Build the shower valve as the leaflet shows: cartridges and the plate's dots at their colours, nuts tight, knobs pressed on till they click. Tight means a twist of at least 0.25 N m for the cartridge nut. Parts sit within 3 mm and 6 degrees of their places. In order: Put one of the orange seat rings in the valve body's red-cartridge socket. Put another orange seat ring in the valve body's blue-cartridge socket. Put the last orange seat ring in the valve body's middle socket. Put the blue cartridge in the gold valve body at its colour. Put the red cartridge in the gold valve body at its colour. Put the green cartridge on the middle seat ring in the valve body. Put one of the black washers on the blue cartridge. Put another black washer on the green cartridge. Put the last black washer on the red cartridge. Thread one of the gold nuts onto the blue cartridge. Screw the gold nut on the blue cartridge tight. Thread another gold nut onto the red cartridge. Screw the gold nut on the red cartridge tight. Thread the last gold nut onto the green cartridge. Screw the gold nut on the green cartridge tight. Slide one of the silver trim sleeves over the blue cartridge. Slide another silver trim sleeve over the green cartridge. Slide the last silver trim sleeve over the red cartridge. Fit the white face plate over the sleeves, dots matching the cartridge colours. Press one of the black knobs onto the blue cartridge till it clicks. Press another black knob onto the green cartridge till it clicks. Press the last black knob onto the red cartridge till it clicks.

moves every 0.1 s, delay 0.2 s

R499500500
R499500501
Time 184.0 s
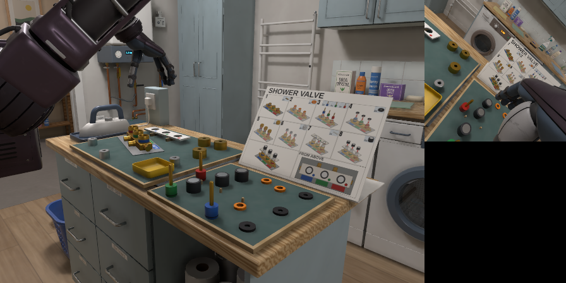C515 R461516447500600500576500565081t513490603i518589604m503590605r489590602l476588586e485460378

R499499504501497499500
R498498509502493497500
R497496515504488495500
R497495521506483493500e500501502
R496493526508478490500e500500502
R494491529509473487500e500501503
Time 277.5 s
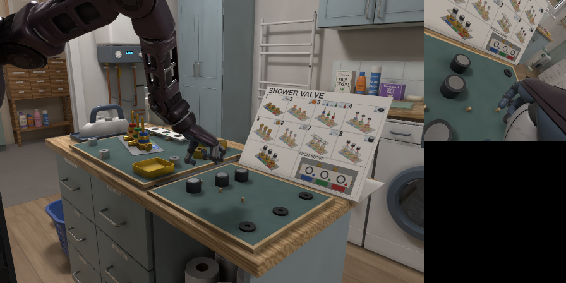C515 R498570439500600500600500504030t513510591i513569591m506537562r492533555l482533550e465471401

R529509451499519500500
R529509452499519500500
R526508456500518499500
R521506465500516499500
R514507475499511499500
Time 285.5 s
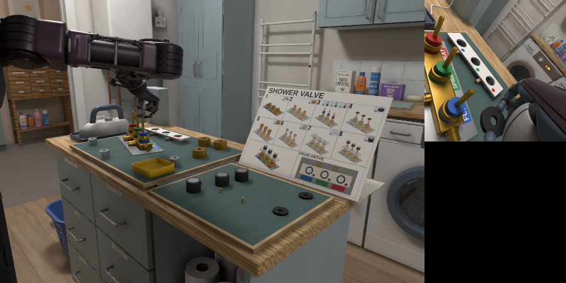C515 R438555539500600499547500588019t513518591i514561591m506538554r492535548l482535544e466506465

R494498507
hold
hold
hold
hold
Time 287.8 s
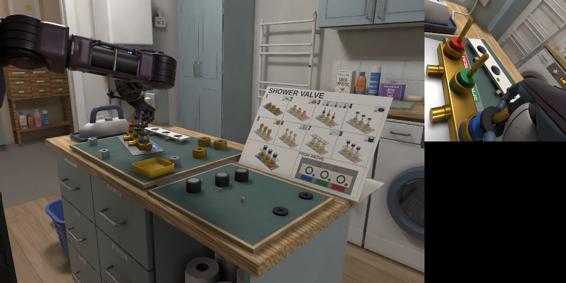C515 R434570545500600499541501591018t513518591i514561591m506538554r492535548l482535544e463512469

Rt500499500i500501500
R499500499t500497500i500503500
Rt498495501i499505500
Rt499493500i499506500m500500503r500500502l500500502
Rt500495500i499504500m500500505r500500503l500500503
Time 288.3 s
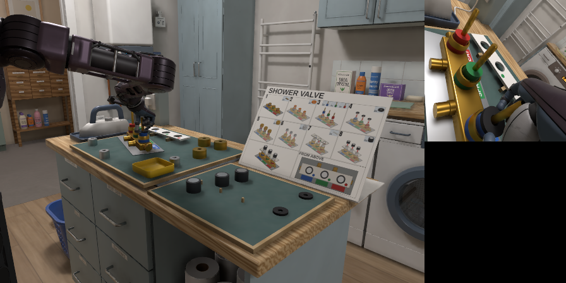C515 R434572545500600500541500591023t513515591i514564591m506538554r492535548l482535544e463513469

Rt501498499m500500505r500499503l500499503
Rm500500505r500498503
Rm500499504r500498503l501498503
hold
Rr500500502l500500501
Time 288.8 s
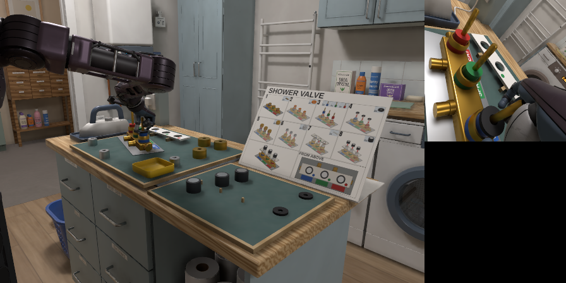C515 R434572545500600500541500591029t513511591i513568591m506537561r492533553l482533547e463513469

Rl500500501
Rl500500501
R499496500r500501501
R499489500m500500501
R499481499
R499474499
R499473499
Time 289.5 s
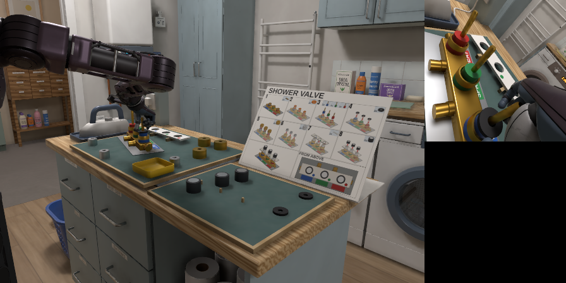C515 R434570545500600500541500591029t513511590i513568591m506537562r492534555l482533550e463512469

R499478499
R499486500
R499493500
hold
hold
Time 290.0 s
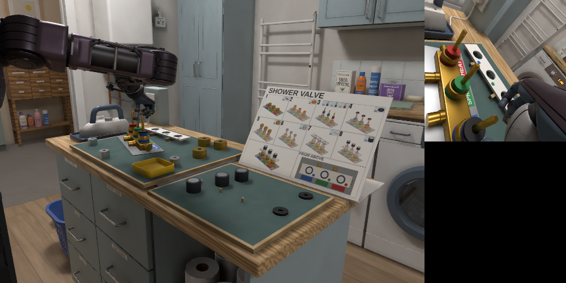C515 R434560545500600500541500591029t513511590i513568591m506537563r492534555l482533550e464509468

B500499500
B498492500
B494480501
B490467501
B487458502
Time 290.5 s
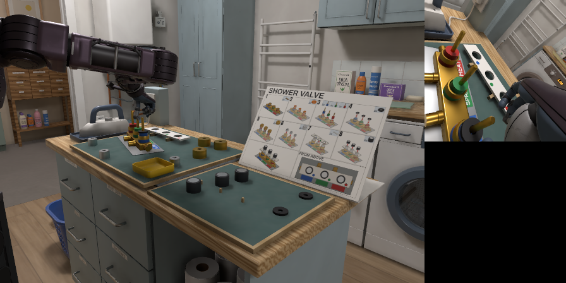C515 R436560545500600500540500591029t513511590i513568591m506537563r492534555l482533550e468509467

B486454502
B487457502
B490467501
B494481500
hold
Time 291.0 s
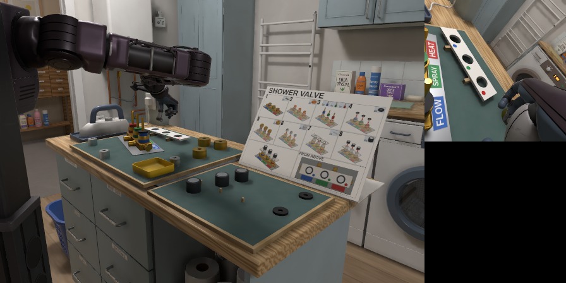C515 R459560539499600500540500592029t513511590i513568591m506537563r492534555l482533550e489509463

hold
hold
hold
hold
hold
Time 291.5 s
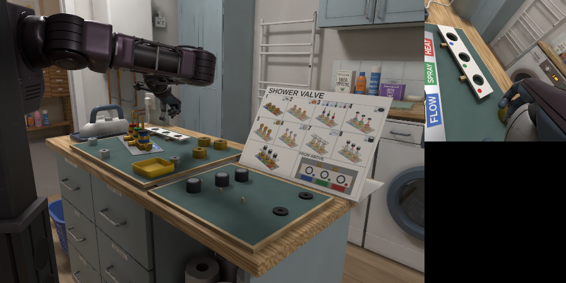C515 R459560539500600500540500592029t513511590i513568591m506537563r492534555l482533550e490509463

hold
hold
R506501493500502500500t500499500i500501500
R515502485500505500500
R526504474500509500500
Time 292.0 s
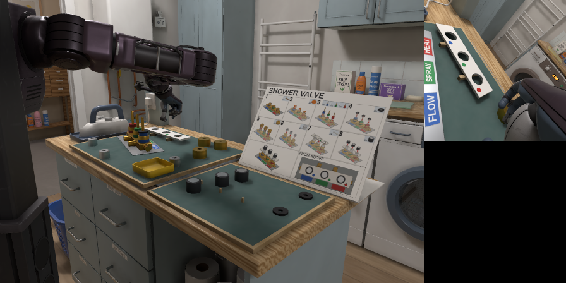C515 R460560539500600500541500591029t513511590i513568591m506537563r492534555l482533550e491509462

R533505467500512500500
R538506463500514500500
R540506461500515500500
R541507460500515500500
R541507460500514500500
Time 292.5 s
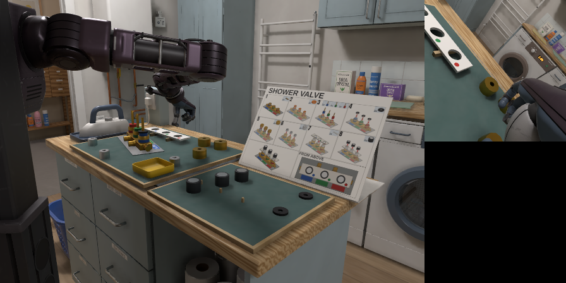C515 R477563523500600500558500581030t513510591i513569591m506537563r492534555l482533550e498503447

R541507461499514500500
R541506461499515500500
R540506461499515499500
R540506461500515499500
R540507461500514500500
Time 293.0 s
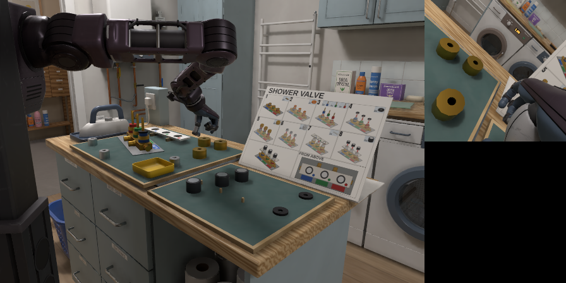C515 R498566503500600500577500564030t513510591i513569591m506537563r492534555l482533550e501492431

R541507462500514500500
R541507461500515500500e498487481
R540506461500515499500e498490481
R540506461500515499500
R540506462499514500500
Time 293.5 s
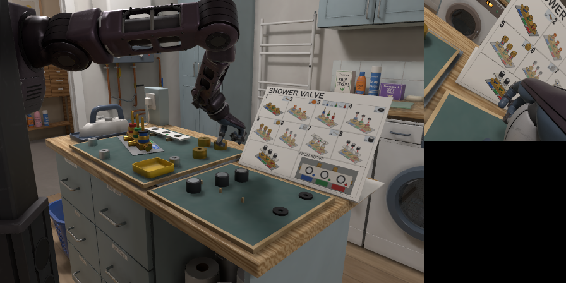C515 R519570484500600500590500543030t513510591i513569591m506537563r492534555l482533550e501484420

R541507462499514500500
R541507461500515500500
R540506461500515499500
R540506461500515499500
R541506461499514499500
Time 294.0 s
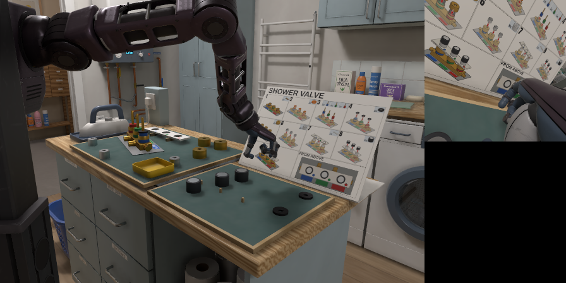C515 R539573465500600500598500519030t513510591i513569591m506537563r492534555l482533550e500480416

R540506463500514500500
R535505468500513500500
R528505473500512499500
R519508481499508499500
R511511489
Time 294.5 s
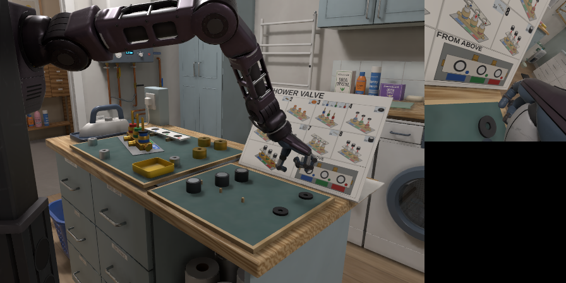C515 R558577447500600501600500496030t513510591i513569591m506537563r492534555l482533550e500482418

R504508496
hold
hold
hold
hold
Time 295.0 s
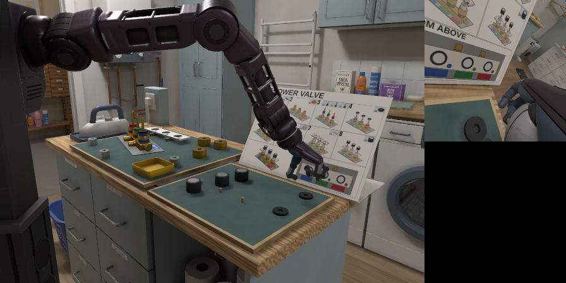C515 R561580444500600500600500493030t513510591i513569591m506537563r492534555l482533550e501485420

hold
R498500502
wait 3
R499507500
R499515500
R500522500
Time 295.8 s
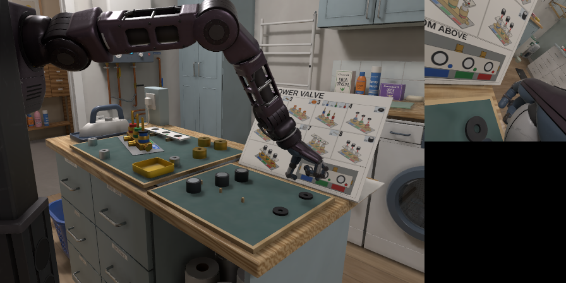C515 R561580444500600500600500493030t513510591i513569591m506537563r492534555l482533550e501486421

R500524500
R499520500
R498514500
R498508500
R498505500
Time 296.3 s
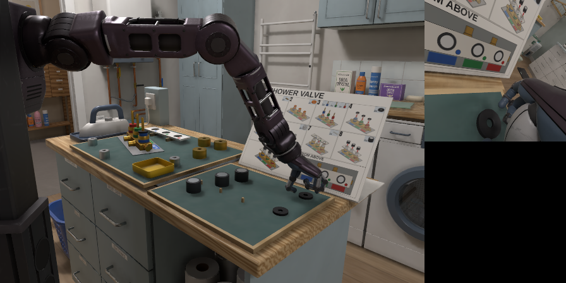C515 R562591444500600500600500493030t513510591i513569591m506537563r492534555l482533550e502493426

R499502500
hold
hold
Rt499499500
Ri499500500
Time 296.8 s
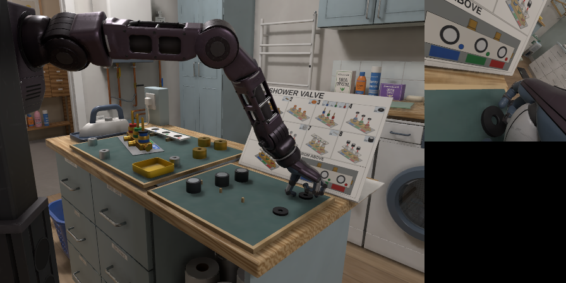C515 R561592444500600500600500493030t513510591i513569591m506537563r492534555l482533550e502494427

Rt500504500i500494500
Rt500508500i500495500
Rt500504500i500497500m500500499r500500499l500500499
Rt500506499i500496499m500500497r500500497l500500498
Rl501500498
Rm500500497l501500498
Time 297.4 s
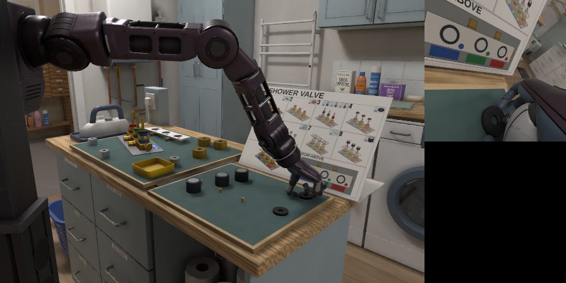C515 R561592444500600500600500493024t513514590i513565591m506537562r492534554l482533549e502494427

Rt500503500m500500497r500500498l501501498
Rt501502500i500497500r500500498l500500498
Rt501502500m500500497r499500498l500500498
Rt501503500i501496500r499500498l500500498
Rm500500497
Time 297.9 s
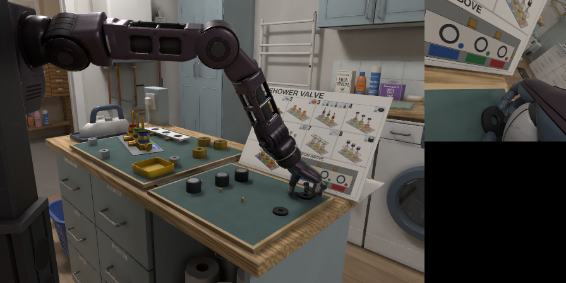C515 R562592444500600500600500493019t513518590i514562590m506537557r492534551l482533546e502494427

R498499501r500501498l500501499
R498498501t500504500i500496500m500501498
R498496501t500504499
R498494500r500501499l500501499
R498492500
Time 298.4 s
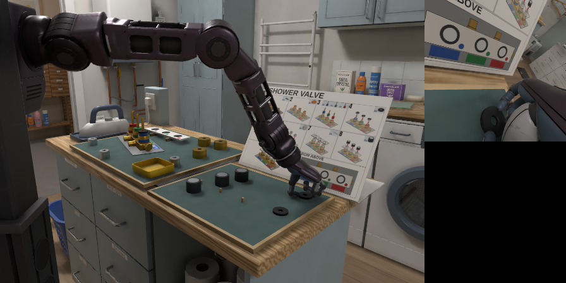C515 R562591444500600500600500493019t513518590i514561591m506538554r492535549l482534544e502494427

R499488500
R499482500
R497475501e499485483
R492469505e497479480
R487471510501498500500i501495498
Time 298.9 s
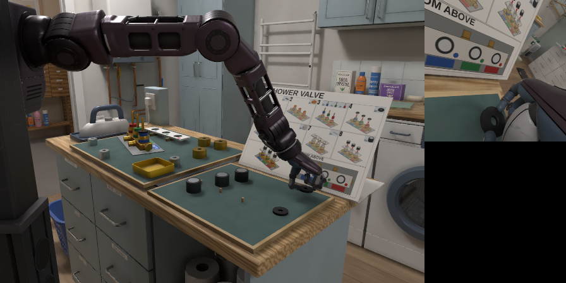C515 R561584444500600500600500493018t513519590i514561591m506538554r492535548l482535543e501488422

R483480514500494500500
R476489521500491500500
R467492528500489500500
R461492534500487500500
R457491537500486501500
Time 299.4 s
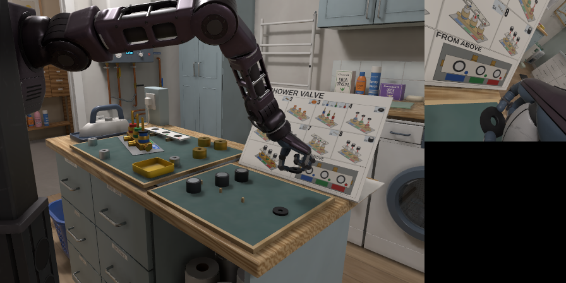C515 R550575454501600500600499506019t513518590i514561591m506538554r492535548l482535543e500481416

R456491538500486501500
R456491538500486500500
R456492538500486500500e501504502
R456492538500485500500
R456491538500486501500
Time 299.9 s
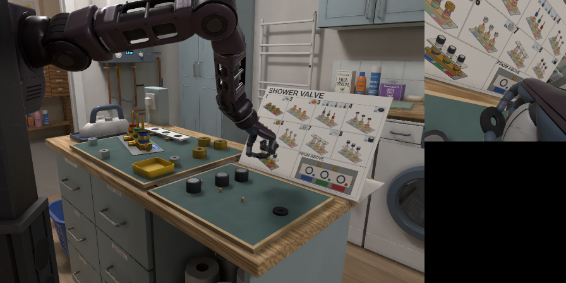C515 R531571471501600500596499527019t513518590i514561591m506538554r492535548l482535543e500480416

R456491538500486501500
R456491538501486501500
R456492538501486500500
R456491538500486500500
R456491538500485500500
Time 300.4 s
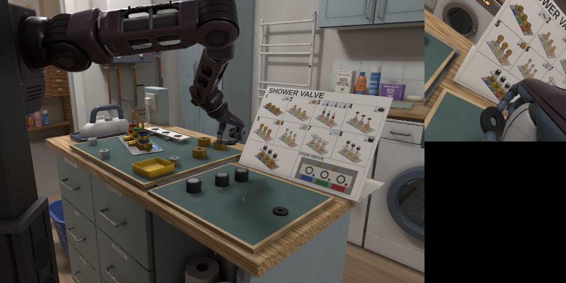C515 R509566490500600500587500550019t513518590i514561591m506538554r492535548l482535543e501485422

R456491538500485500500
R456491538500486500500
R456491538500486500500
R457491537500486500500
R456491537500486500500
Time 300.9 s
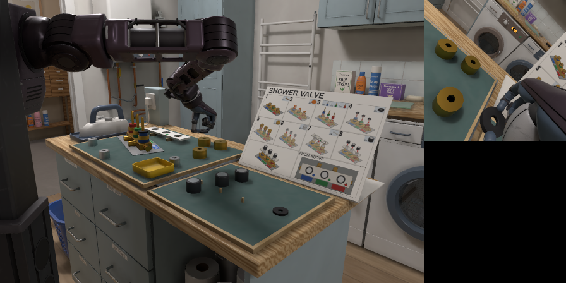C515 R488562509500600500572500569019t513518590i514561591m506538554r492535548l482535543e501495435

R456491537500486500500e490520536
R456491538501486500500e487517538
R456491537501486500500
R456491537500486500500
R456491537500486500500e480507539
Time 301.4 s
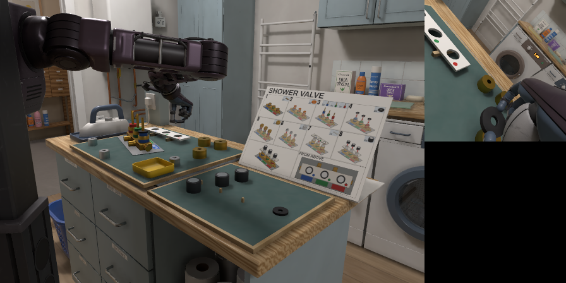C515 R467558527500600500553500585019t513518590i514561591m506538554r492535548l482535543e495505453

R456491537501486501500e479496539
R456491537501486500500e477489539
R457490536500486500500
R457490536500486500500
R458491535501486500500
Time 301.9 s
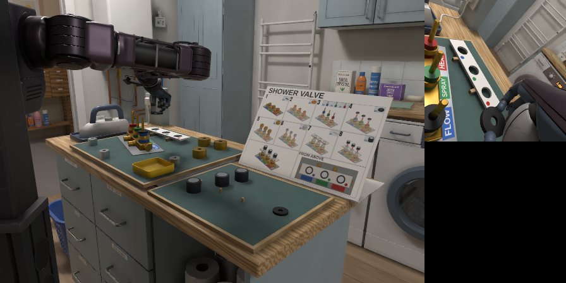C515 R445553546500600500531500595019t513518590i514561591m506538554r492535548l482535543e484505474

R460491534501487500500
R465493529501488500500
R472496523501490500500
R481503515501493500500
R489510508
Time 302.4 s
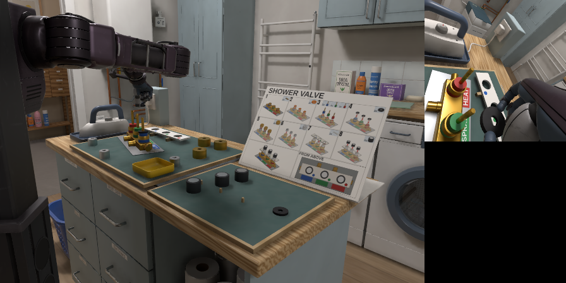C515 R427550562500600500510500600019t513518590i514561591m506538554r492535548l482535543e469505487

R494513503
hold
hold
R499499499
hold
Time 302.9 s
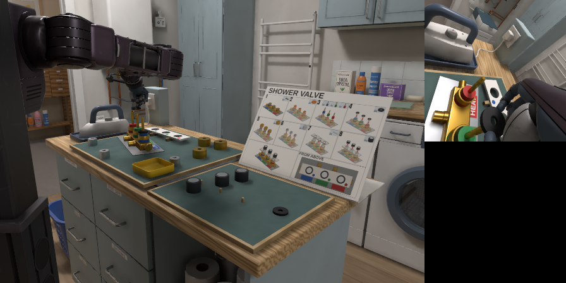C515 R424554565500600500507500600019t513518590i514561591m506538554r492535548l482535543e466507489

R499500499
R500504498
R501509498
R501511498
R500512498
R499516499
R499520499
